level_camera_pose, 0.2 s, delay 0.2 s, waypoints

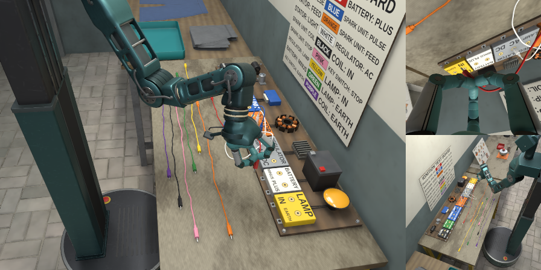R 163 602 615, 49 87 5, 62 -39 68, 0, tips 0 -5 134, 9 5 137, -9 5 137. Base. Camera 755, 2 65 76, 100 -3 0
R541650404549587505562461568000t500500500i500500500m500500500 B500500500

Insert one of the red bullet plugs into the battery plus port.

R552653404561578511567441545000t500508494i482490484m518489484
